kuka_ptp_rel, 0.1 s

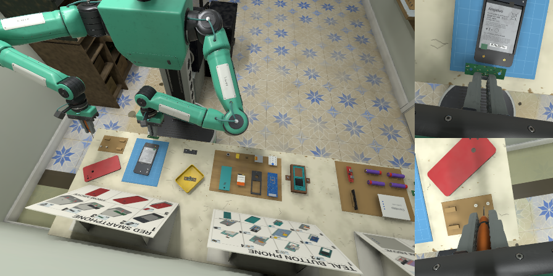R joints 103 56 -117 134 -117 70 84, 476 -232 958, 34 0 -94, 0 -100 0, 15. L joints 62 24 -85 127 -131 101 94, 419 30 896, 27 -1 -96, -5 -100 0, 8. Torso joints 658. Base. Camera 868 373 1751, -47 -9 -88, -15 99 -2

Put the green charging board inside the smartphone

R: GRIP(0.0)
L: PTP_REL {A1 -0.24, A2 -0.07, A3 0.61, A4 -1.13, A5 1.81, A6 -0.39, A7 -0.85}
L: GRIP(7.9)
